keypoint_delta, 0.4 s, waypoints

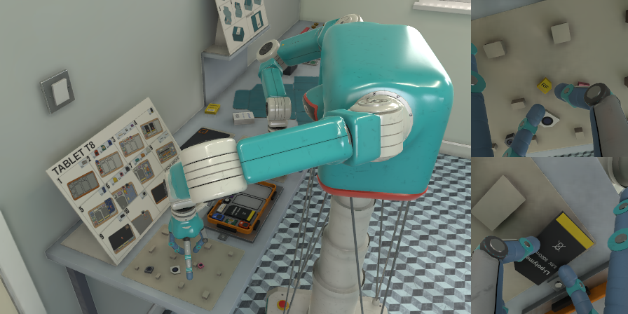R 121 805 1105, -1 100 0, -34 0 -94, 30, tips 0 -22 123, 84 0 118, 0 22 123, -84 0 118. L -131 800 736, 1 100 0, 99 -1 12, 18, tips 0 16 123, 90 0 114, 0 -16 123, -96 0 109. Base. Camera 837, -1 57 82, 100 1 0

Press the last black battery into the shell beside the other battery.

R467468445495501485503501514t500508497i501500499m500488495r499500499 L500500500t500500500i504500497m500500500r500500500
